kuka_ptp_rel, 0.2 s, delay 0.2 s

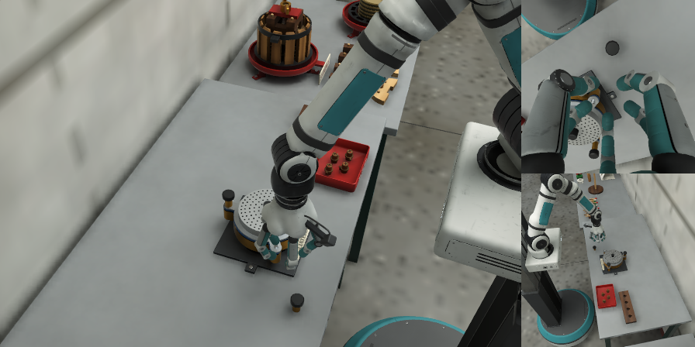R joints -32 27 122 -1 30 21, 431 230 157, 1 -1 -100, 98 21 0, 47, tips 0 -32 147, 30 -10 146, 18 25 146, -19 25 146, -30 -10 146. Torso joints 833. Base. Camera 230 870 1010, 27 -67 -69, -92 -39 2

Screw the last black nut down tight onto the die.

PTP_REL {A1 -1.83, A2 3.76, A3 0.49, A4 0.34, A5 -4.80, A6 -14.51}
GRIP(48.0)
